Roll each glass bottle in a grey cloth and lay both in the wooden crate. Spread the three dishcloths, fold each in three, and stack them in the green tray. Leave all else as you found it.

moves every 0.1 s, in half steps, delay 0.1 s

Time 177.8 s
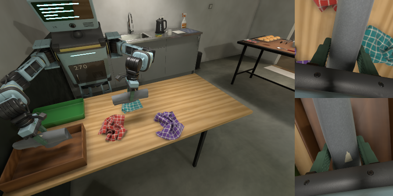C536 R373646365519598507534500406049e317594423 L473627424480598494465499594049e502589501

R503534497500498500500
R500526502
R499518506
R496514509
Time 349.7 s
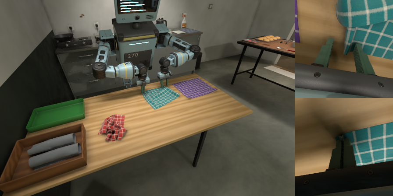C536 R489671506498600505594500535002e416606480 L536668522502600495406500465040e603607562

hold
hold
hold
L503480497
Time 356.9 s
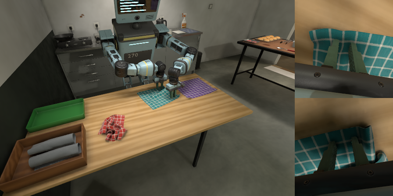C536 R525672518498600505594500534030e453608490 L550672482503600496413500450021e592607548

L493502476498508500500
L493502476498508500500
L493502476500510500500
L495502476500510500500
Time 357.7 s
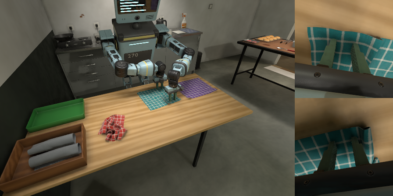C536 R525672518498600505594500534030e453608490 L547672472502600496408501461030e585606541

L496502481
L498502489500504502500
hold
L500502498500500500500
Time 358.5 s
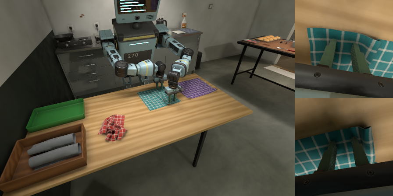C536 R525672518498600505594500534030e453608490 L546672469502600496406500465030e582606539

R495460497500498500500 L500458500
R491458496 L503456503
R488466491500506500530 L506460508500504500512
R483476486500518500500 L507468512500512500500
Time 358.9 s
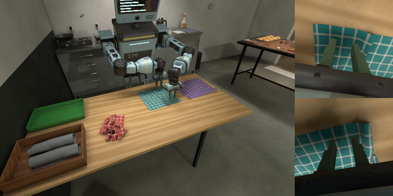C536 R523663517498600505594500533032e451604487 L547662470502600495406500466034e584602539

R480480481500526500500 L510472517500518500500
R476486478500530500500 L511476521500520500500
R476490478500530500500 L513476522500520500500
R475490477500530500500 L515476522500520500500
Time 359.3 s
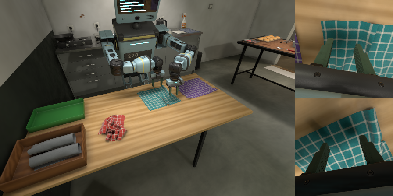C536 R519660513499600505599500515060e447603485 L549657473501600495402500478042e588599542

R475490477500530500500 L513476522500520500500
R475490476500530500500 L513478524500520500500
R475490476500530500500 L513478522500520500500
R475490476500530500500 L515478522500520500500
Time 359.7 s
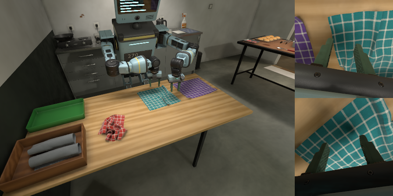C536 R513658508501600505600500493060e440602482 L552652478501600494400500493042e593597546

R475490477502530500500 L513476522500520500500
R475490477502530500500 L513476522502520500500
R477492476500528500500 L513478522502520500500
R479492476500528500500 L513480522500520500500
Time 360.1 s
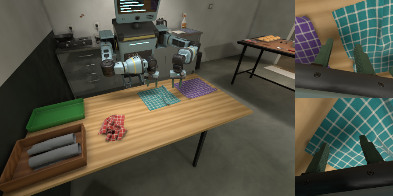C536 R508655503502600505596500471060e433602480 L555647483500600495400500508042e597594550

R481496475500530500520 L511480523500520500500
R486500474500530500500 L509480523500524500500
R491504475500530500500 L507482520500526500500
R494506474500530500500 L508482518500526500500
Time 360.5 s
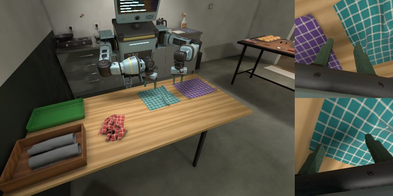C536 R504655497503600505587500450080e427602480 L557643488499600494403501525042e601592554

R496508472500530500500 L507484520500526500500
R496508472500530500500 L506484520500526500500
R496508474498528500500 L506484520502526500500
R494508474498528500500 L507484520502526500500
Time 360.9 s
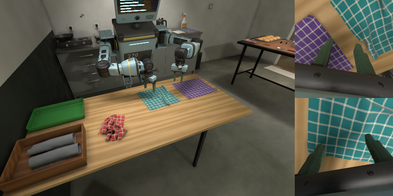C536 R503656492504600504573500432080e425603479 L559639492498600495410501543042e604591558

R496510474500530500500 L505484522500526500500
R496510472500530500500 L506484520500526500500e512486517
R496508472500530500500 L507484520500526500500
R494508474500530500500 L507484520500526500500
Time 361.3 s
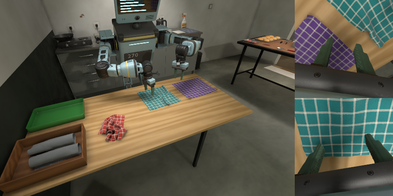C536 R502658486504600503557500418080e423604480 L560636496497600496420500560042e606588561

R496508474500530500500 L506484520500526500500
R496508472500528500500 L506484520500528500500
R497506479500522500500 L505488515500522500500
L502494507
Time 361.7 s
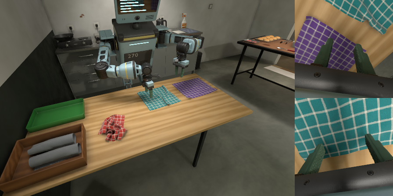C536 R502660480505600502537500407080e422605480 L561632501496600496434501575042e608587565

hold
R500500500
L500500500
R497508497
R489522495
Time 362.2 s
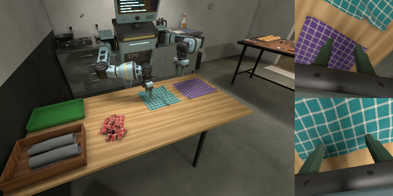C536 R501660479505600502535500406080e421605480 L562632501496600496435501576042e609586565

R483532494
R483534494
R487532495
R492532498
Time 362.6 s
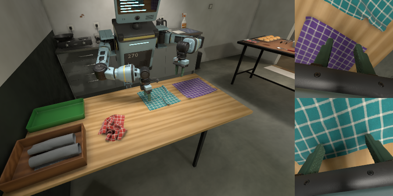C536 R498668478505600502535500406080e418609481 L562632501496600496435501576042e609586565

R498524500
R500510500
hold
hold
hold
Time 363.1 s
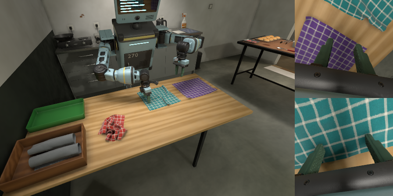C536 R498671478505600502535500406080e418610481 L562632501496600496435501576042e609586565

R500502500
R500504500
R500504500
R496504499500502500500
R489504495
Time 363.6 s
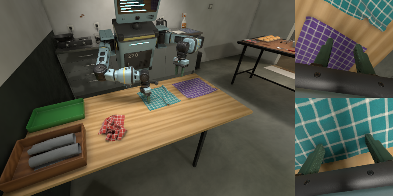C536 R498671478505600502535500406080e418610481 L562632501496600496435501576042e609586565

R481504493500502500500
R479504493500504500500
R479506493
R479506493500502500500
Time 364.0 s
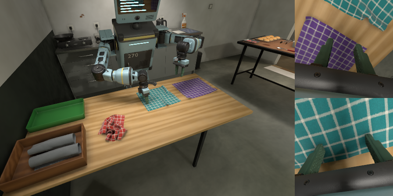C536 R494672477505600502533500406080e415610481 L562632501496600496435501576042e609586565

R479506493500502500500
R478504491
R478506491498502501500 L500500500
R477506492498504501500
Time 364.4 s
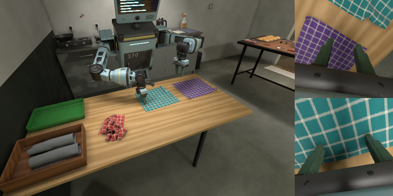C536 R490672475505600502532500405080e411610481 L562632501496600496435501576042e609587565

R477504492500504500500
R477504492
R483504494500502500500
R493504496
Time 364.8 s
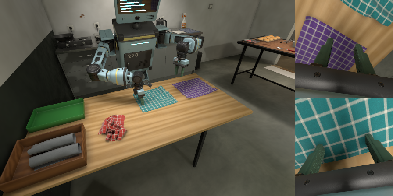C536 R486672474505600502529500404080e407610482 L562632501496600496435501576042e609587566

hold
hold
R498504500
R498492500 L491502494500506500500
R498472500 L476508482500514500500
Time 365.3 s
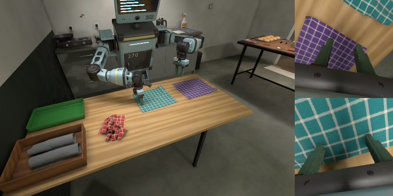C536 R485672473505600502529500404080e406610482 L562632501496600496436501576042e609587566

R497454497 L461512472500520500500
R493448494 L454514468500524500500
R482446488500502500462 L449516465500524500500
R470446480500508500500 L442518459500524500500
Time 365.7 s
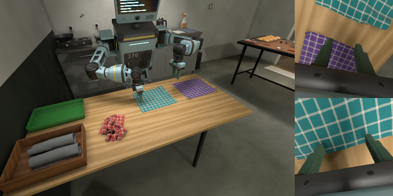C536 R484662472505600502529500404079e405606481 L553634495496600497448500586042e604588558

R459446474500512500500 L437520454500526500500
R452446468500514500500 L432522449500526500500
R447446465500514500500 L431524446500526500500e440504440
R445446464500514500500 L428524448500526500500
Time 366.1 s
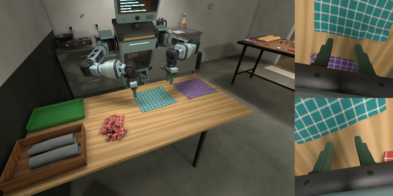C536 R475651466505600501520500402042e397600481 L539639485495600498465500594042e594590546

R447444465500514500500 L428522448498526500500
R447446465500514500500 L428524448498526500500
R447446463500514502500 L429522446500526502500
R447446465500512502500 L429524446500526502500
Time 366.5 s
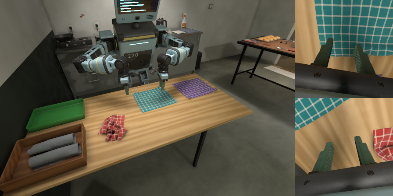C536 R463639458505600500510500400042e388594482 L524644474495600499485500599042e579591534

R459458474500510500500 L444518458498520500500
R479480487 L474508481
hold
hold
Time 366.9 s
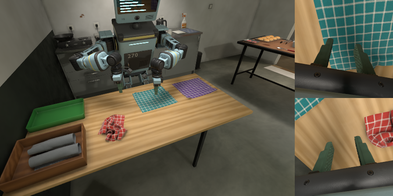C536 R456632454505600500504500400042e383590484 L514647467496600500496500600042e566593527

hold
hold
hold
B500498500
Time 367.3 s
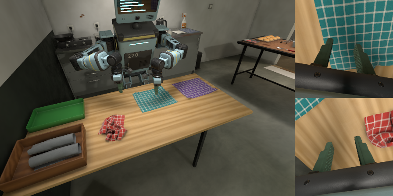C536 R456632454505600500504500400042e383590484 L514647467495600499496500600042e566593527

B501494500
B503489500
B504484500
B504480500
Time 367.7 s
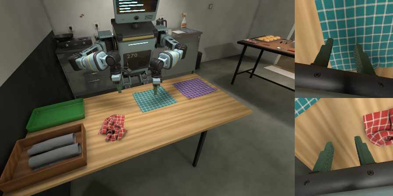C536 R454632452505600500504499400042e381590482 L512647465495600499496501600042e564592526

B505476500
B506473500
B506470500
B506468500
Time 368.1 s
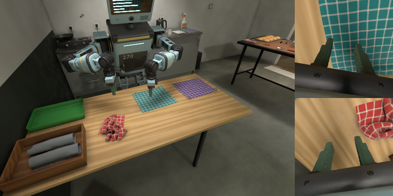C536 R444632446505600500504499400042e373590477 L502647459495600499496501600042e556592520

B507465500
B508464500
B508463500
B508462500
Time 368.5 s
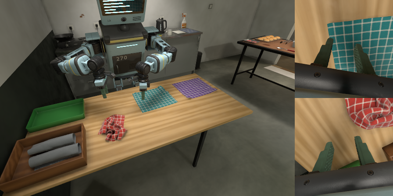C536 R431632438505600500504499400042e360590469 L489647451495600499496500600042e543592512

L500500500 B508462500
B508463500
B508464500
B507466500
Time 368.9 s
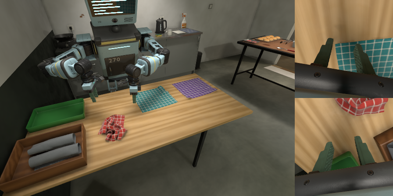C536 R417632429505600500504500400042e346590460 L475647442495600499496500600042e529593503

B507468500
B506470500
B505474500
B505478500
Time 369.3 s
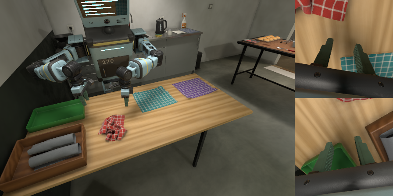C536 R405632422505600500504500400042e333590452 L463647435495600499496500600042e516592496

B504481499
B503485500
B502490500
B501495500
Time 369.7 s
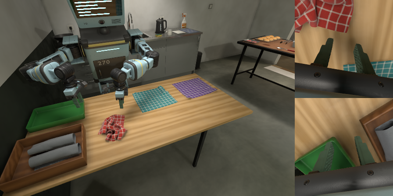C536 R398632418505600500504500400042e326590448 L456647430495600499496500600042e509593491

hold
hold
hold
hold
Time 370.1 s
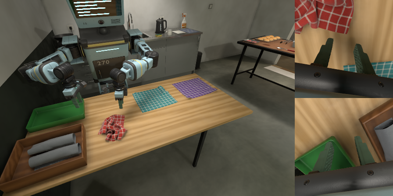C536 R398632417505600500504500400042e325590447 L456647430495600499496500600042e508593490

hold
L498522493
L493544488
L491554486
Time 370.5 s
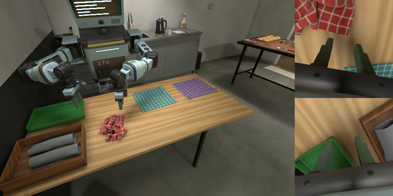C536 R398632417505600500504499400042e325590447 L456650429495600499496500600042e507593490

L492552484
L491552486
L491552486
L493550486
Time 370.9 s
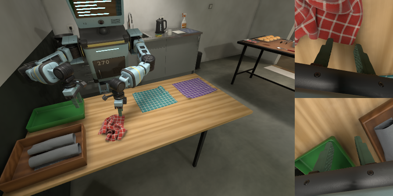C536 R398632417505600500504499400042e325590447 L454661426495600500496500600042e502599489

L496548491
L499536496
L500524498
L498510500
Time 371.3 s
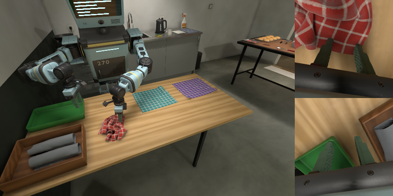C536 R398632417505600500504500400042e325590447 L453670424495600500496500600042e497603489

L498504500
hold
hold
hold
L500504500
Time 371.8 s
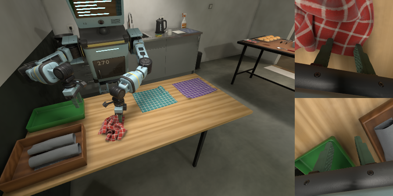C536 R398632417505600500504500400042e325590447 L453671424495600499496500600042e497604489

L500506500
L500508500
L500510500502500500500
hold
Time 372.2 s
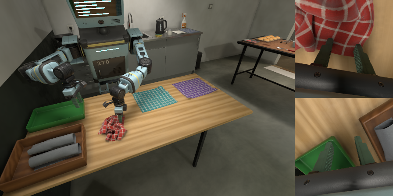C536 R398632417505600500504499400042e325590447 L453672424495600499496500600042e496604489

L500508500500500500495
hold
hold
hold
L501508502501500502494
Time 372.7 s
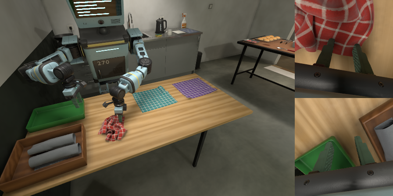C536 R398632417505600500504500400042e325590447 L453672424496600499496501600037e496604489

hold
L501508502502500500495
hold
L500510502500500500494
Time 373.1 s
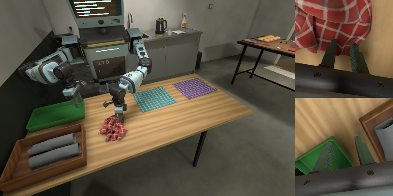C536 R398632417505600500504499400042e325590447 L453672424495600500496500600026e496604489

hold
L501508502502500500495
hold
L500508500502500500494
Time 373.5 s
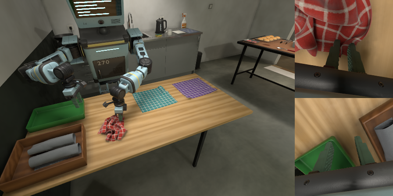C536 R398632417505600500504499400042e325590447 L453672424495600499496500600016e496604489

hold
L501508502500500500497
hold
L501508502500500500495
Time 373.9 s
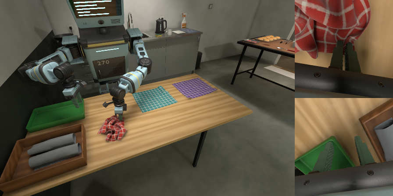C536 R398632417505600500504499400042e325590447 L453672424495600500496500600006e496604489

hold
hold
L500510502
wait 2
R506502491 L501492506502500500500
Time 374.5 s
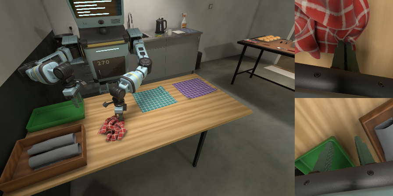C536 R398632417505600500504499400042e325590447 L453672424495600499496501600002e496604489

R514502483 L502476511
R521502480 L501466513502500500500
R525502481 L500466518
R531506481 L497474528
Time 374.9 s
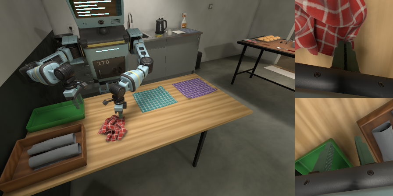C536 R400632415505600500504500400042e328590446 L453668426495600500496500600002e499603489

R540508481 L496484536
R545510482 L496492542
R547512483 L495494546
R548512481500502500500 L495496548
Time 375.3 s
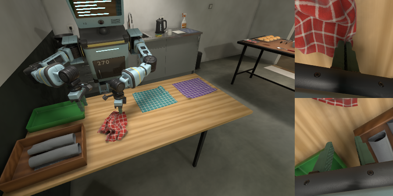C536 R409633411505600500504500400042e337591443 L452663433495600500496500600002e506601491

R550512481 L495498548
R551512483 L495498548502500499500
R550514487 L495498546
R550514496 L496498544
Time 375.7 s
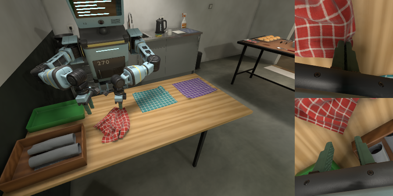C536 R419636407505600500503500400042e348591441 L451663443495600500496500600002e512602494

R553516502 L494500542
R556516507 L495500540
R555518511 L495500538
R555518511 L496500536
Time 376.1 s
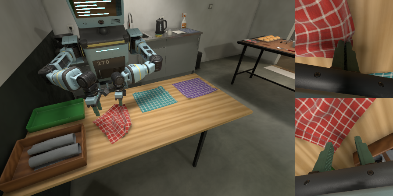C536 R431639407505600500503500400042e359592441 L450662452495600501496499600002e516602496

R555518511 L495500538
R555516511 L495500538
R554516513 L495500538
R556516513 L496500536
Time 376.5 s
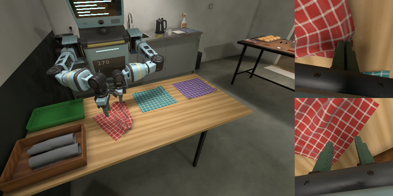C536 R443643409505600500503500400042e370594442 L449662461495600501496499600002e519603498

R555518511 L496500536
R555518511 L496500536
R551516510 L496500536
R534510506 L496500524
